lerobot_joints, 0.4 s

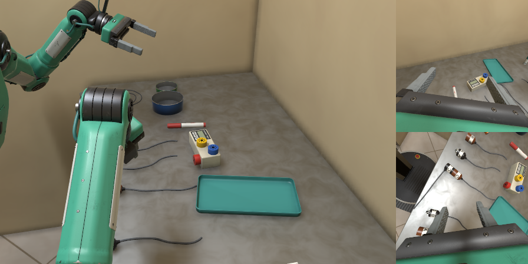R joints 56 33 -46 128 -96 98 -49, 429 -61 198, -1 45 -89, 74 61 29, 61. L joints -8 55 37 139 -112 63 4, 487 392 313, 90 -29 -33, -36 -92 -14, 110. Torso joints 617. Camera 523 -702 681, 10 84 -54, 99 -11 0
{"right_j1.pos": 56.2, "right_j2.pos": 32.8, "right_j3.pos": -46.2, "right_j4.pos": 128.4, "right_j5.pos": -95.7, "right_j6.pos": 98.4, "right_j7.pos": -49.4, "right_grip.pos": 55, "left_j1.pos": -8.3, "left_j2.pos": 55.2, "left_j3.pos": 36.6, "left_j4.pos": 139.4, "left_j5.pos": -112.3, "left_j6.pos": 62.6, "left_j7.pos": 3.6, "left_grip.pos": 100, "t1.pos": 616.7}

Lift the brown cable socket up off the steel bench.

{"right_j1.pos": 67.1, "right_j2.pos": 25.9, "right_j3.pos": -63.8, "right_j4.pos": 131.1, "right_j5.pos": -101.2, "right_j6.pos": 99.0, "right_j7.pos": -48.4, "right_grip.pos": 45, "left_j1.pos": -8.3, "left_j2.pos": 55.3, "left_j3.pos": 36.7, "left_j4.pos": 139.4, "left_j5.pos": -112.1, "left_j6.pos": 62.7, "left_j7.pos": 3.6, "left_grip.pos": 100, "t1.pos": 615.7}
